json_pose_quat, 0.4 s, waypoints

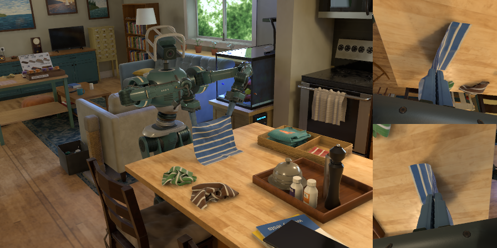R 485 -139 203, 10 12 -99, -99 -1 -10, 3. L 485 106 200, 8 -50 -86, 100 0 10, 2. Base. Camera 1956 -1214 843, -77 54 -33, 58 81 -5
{"right": {"position": [0.485, -0.139, 0.203], "rotation": [0.079, -0.710, 0.700, 0.008], "gripper": 0.003}, "left": {"position": [0.485, 0.106, 0.200], "rotation": [0.217, 0.691, 0.673, -0.151], "gripper": 0.002}, "base": [0.000, 0.000, 0.000]}

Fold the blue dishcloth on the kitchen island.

{"right": {"position": [0.449, -0.138, 0.183], "gripper": 0.006}, "left": {"position": [0.448, 0.108, 0.180], "gripper": 0.001}}
